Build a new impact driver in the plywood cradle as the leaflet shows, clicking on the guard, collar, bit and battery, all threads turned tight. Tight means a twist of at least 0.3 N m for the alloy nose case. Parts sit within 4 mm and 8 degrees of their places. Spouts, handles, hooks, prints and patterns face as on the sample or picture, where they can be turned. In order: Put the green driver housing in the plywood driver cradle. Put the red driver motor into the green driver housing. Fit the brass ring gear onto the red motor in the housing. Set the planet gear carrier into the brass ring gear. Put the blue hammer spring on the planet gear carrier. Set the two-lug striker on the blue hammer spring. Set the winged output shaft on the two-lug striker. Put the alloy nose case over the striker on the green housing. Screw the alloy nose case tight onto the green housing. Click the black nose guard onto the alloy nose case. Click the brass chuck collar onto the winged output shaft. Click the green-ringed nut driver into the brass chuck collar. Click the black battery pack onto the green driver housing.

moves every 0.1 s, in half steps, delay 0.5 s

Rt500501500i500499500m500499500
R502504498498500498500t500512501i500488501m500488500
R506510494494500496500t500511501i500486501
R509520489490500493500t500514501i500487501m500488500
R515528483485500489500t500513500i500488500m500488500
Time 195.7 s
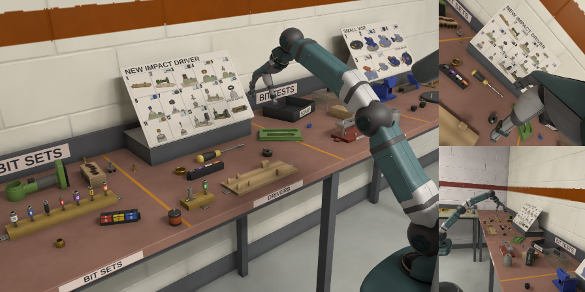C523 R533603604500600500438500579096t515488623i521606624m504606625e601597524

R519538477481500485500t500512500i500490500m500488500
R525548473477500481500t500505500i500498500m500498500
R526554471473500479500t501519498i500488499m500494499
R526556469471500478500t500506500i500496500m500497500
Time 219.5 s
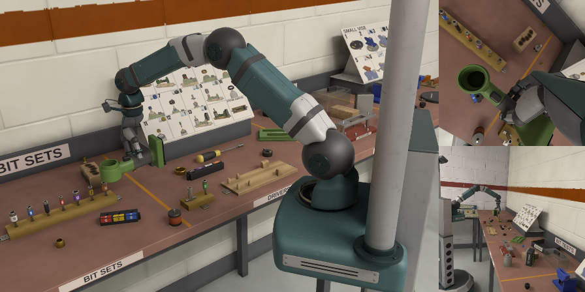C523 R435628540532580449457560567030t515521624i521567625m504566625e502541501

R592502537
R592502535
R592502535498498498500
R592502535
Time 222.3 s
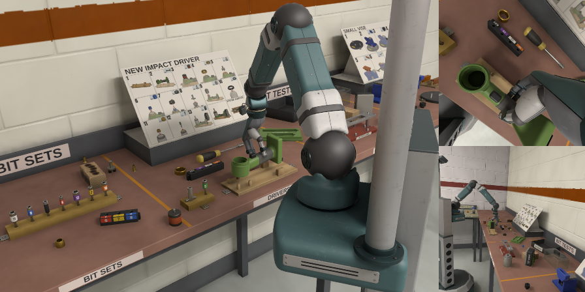C523 R528646576535580451454560565030t516521625i521567625m504566625e543530519

R500518500
R500520500
R500518500
R500516500
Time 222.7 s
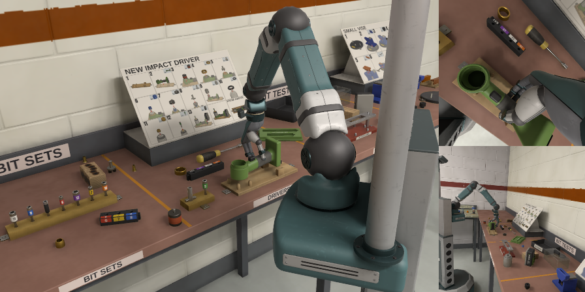C523 R527649577535579450454561564030t516521625i521567625m504566625e542533521

R500512500t502527493
R500508500
hold
hold
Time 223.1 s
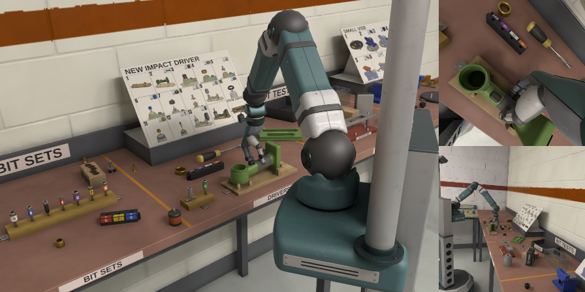C523 R527654577535579450454561564030t516521625i521567625m504566625e541535523

R500502498t502521495i500486496m500494498
Rt501507499i500495499m500498499
Rt500499500i500501500m500501500
Rt500497500i499503500m500503500
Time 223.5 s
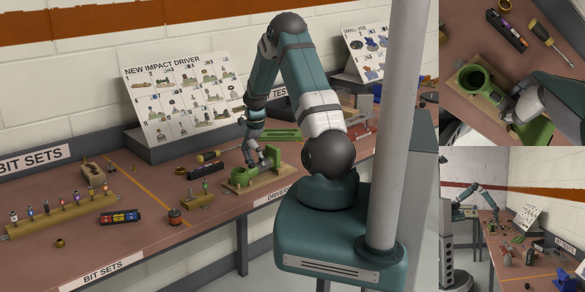C523 R527656577535579450454561564030t515521625i521566625m504566625e541536525

Rt500496500i500505500m500505500
Rt500491499i500514500m500514500
Ri500511500m500512500
Rt500497500i500507500m500508500
Rt500502500
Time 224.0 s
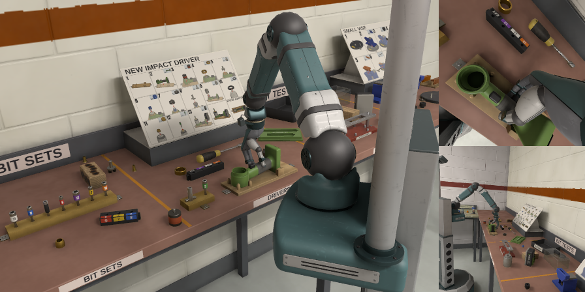C523 R527656577535579450454561564033t515519625i521567625m504566625e541536525

hold
R500498500
R500490500
R500478500
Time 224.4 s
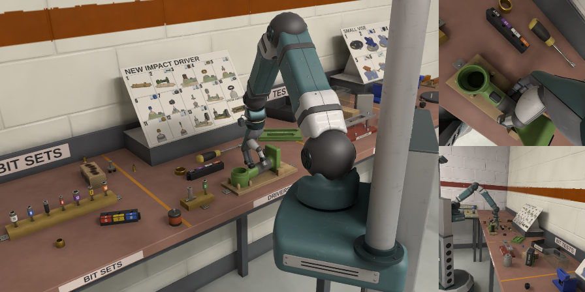C523 R527656577535579450454561564048t515513624i521576626m504576625e541536525

R500462500
R500446500t500494500i500506500m500506500
R500426498t500483500i500518500m500518500
R496414496t500476499i500525499m500525500
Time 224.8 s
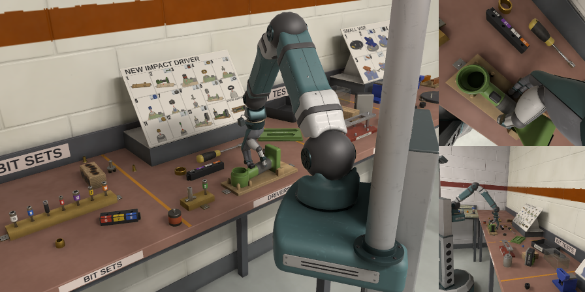C523 R527656577535579450454561564052t515513624i521580626m504580625e541536524

R481410483504498502500
R466418466508496502500t500490498
R447446445512492503500
R434476431516490507500
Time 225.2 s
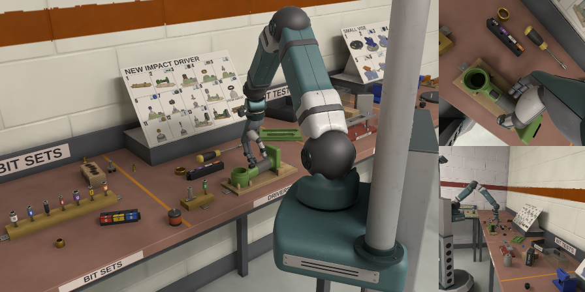C523 R527646577535579450454561565058t515510624i521583626m504584625e542532521

R428496428519488509500
R428504428519486509500
R428506428517486511500
R426506428515486511500
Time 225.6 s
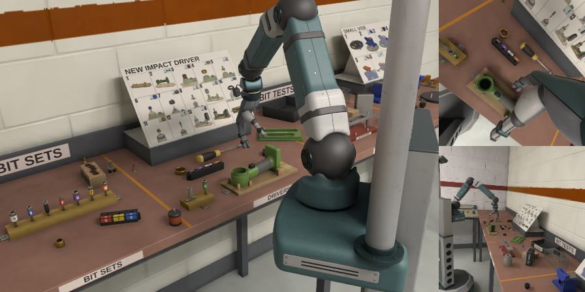C523 R522628572535582455452557566096t515489623i521605624m504606625e543523509

R426506426515486513500
R426508424515486515500
R426508424513484517500
R424506424513482517500
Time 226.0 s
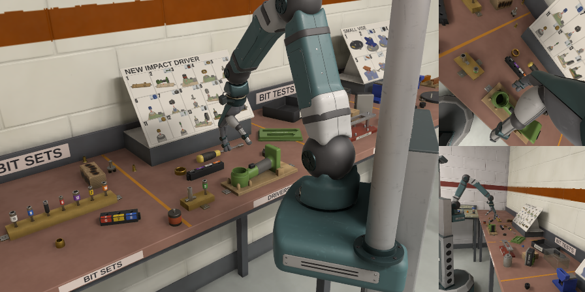C523 R506627557533590471441544568096t515488623i521606624m504606625e542516493

R424506424511484517500
R424508424509484520500
R424508424509484520500
R426510426507484520500
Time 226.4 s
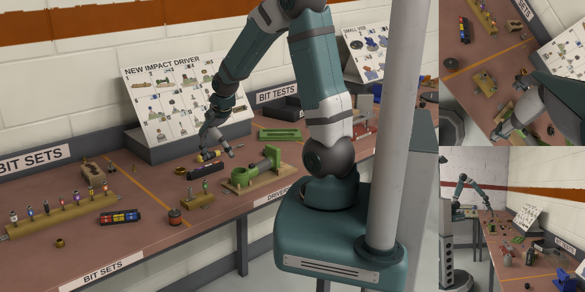C523 R491629542526595485430529565096t515488623i521606624m504606625e543513483

R434526433505486518500
R445542443503488516500
R462552462501492512500
R479554479500496506500
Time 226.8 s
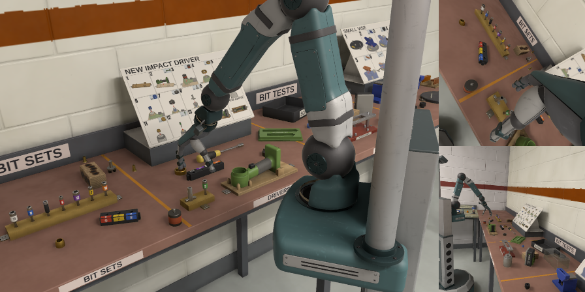C523 R475631526514599495419514557096t515488623i521606624m504606625e542512477

R491542490
R498528496
R500514498
hold
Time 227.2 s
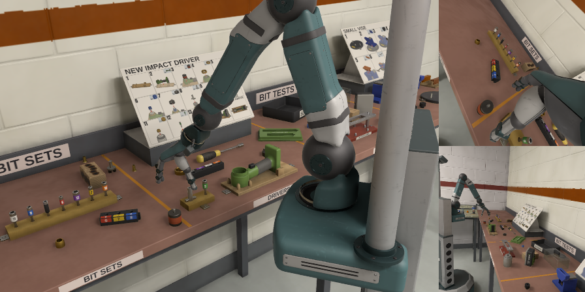C523 R462637514502600500412502548096t515488623i521606624m504606625e536513477

hold
hold
hold
Rm500498500
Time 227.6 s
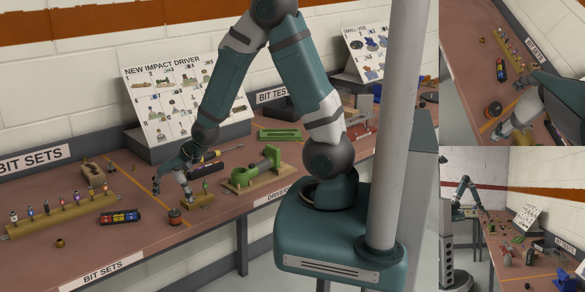C523 R461645512500600500412501547096t515488623i521606624m504606625e528516480

Ri498500500m500481498
Ri496500500m500452484
Ri495500500m501443459
Rm502460454
Rm502484467
hold
Rm500499495
Rm500500498
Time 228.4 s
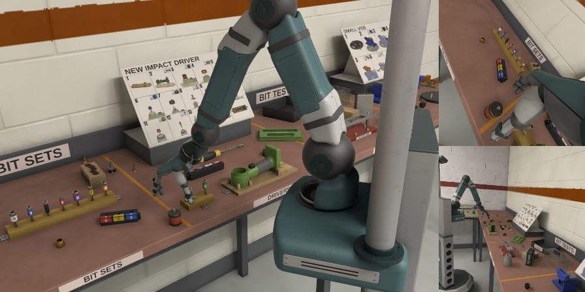C523 R461645512500600500412500547092t515488623i519606624m504584622e527517481

hold
hold
hold
hold
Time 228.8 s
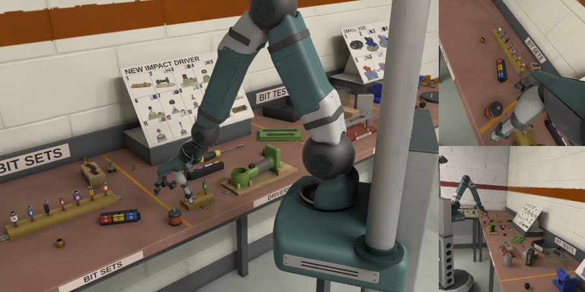C523 R461645512500600500412500547071t515488623i516605624m506543576e527517481

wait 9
R500502500t500515501i499491501
R500506500t500517499i499488501
R500508500t500516496i500488501
R500510500t500512488i500493498
R502514500t501511485i500492490
R502518500t501511488i500489484
R500522500500500502500t501513493i501490484
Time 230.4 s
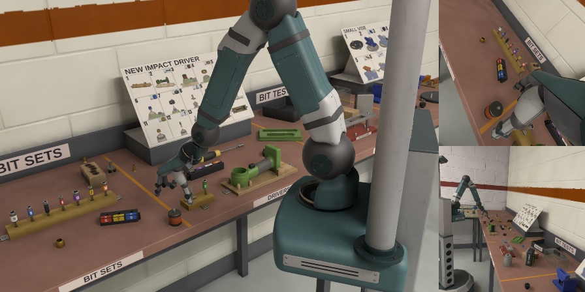C523 R461646512500600500412500547060t515496624i515599626m506543575e527517481

R500526500t501510497i502491490
R500530500t502511499i502490497
R500530502t501507500i501489500
R500528502500500500500t500496500i500499500m500500499
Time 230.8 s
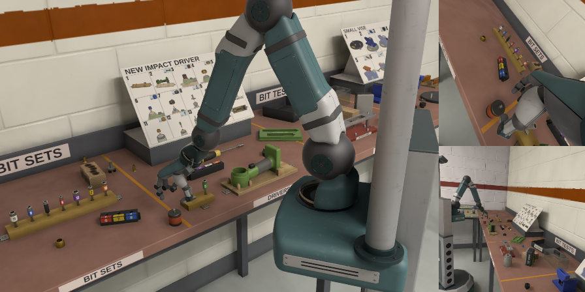C523 R461648512500600500412500547035t516514611i515584621m506543575e525518482

R502524500t499498499i500498499m500500497
R500516500t500498500i501495500m500501500
R500510500t500502500i500495500m500500501
Rt501504500i501495500
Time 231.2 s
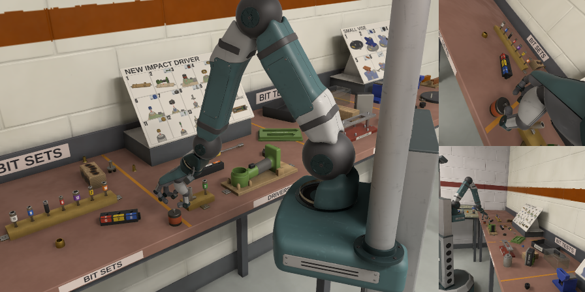C523 R461654512500600500412500548016t517527607i517571608m506543575e520521485

Rt500504500i500495500
hold
R500502500t500503500i500496500
Rt500503500i500496501
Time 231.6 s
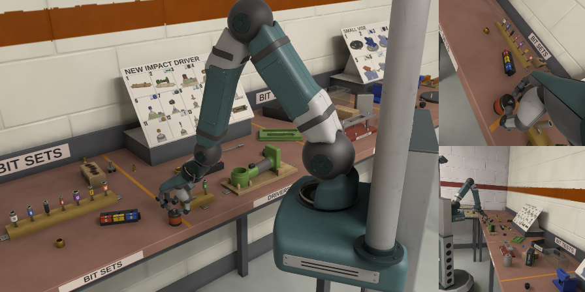C523 R461659512500600500412500548014t517526606i518566608m506544573e516524487

Rt500503500i500496501
Rt500503500i500496500
Rt500503500i500495500
Rt500504500i500495500
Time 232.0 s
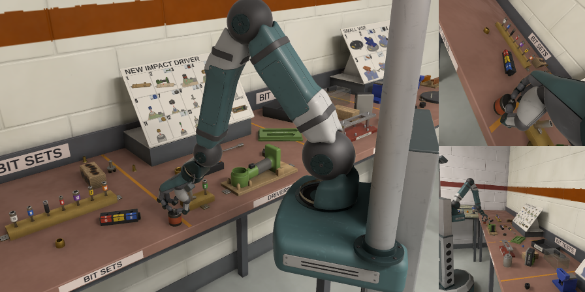C523 R461659512500600500412500548008t517530606i518561607m506543574e515524487

hold
Rt500500499i500499499
Rt501503497i501496497m500500498
Rt501507496i501493496m500500497
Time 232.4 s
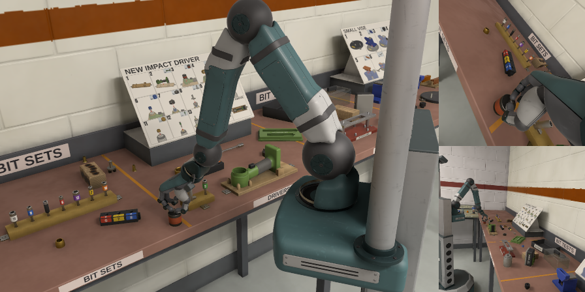C523 R461659512499600500412499548002t517533606i519557608m506543574e515524487

Rt501508496i501493496m500500497
Rt501509496i501492496m500500497
Rm500500497
Rt501507497i501493497m500500497
Rt501509496i501492496m500500497
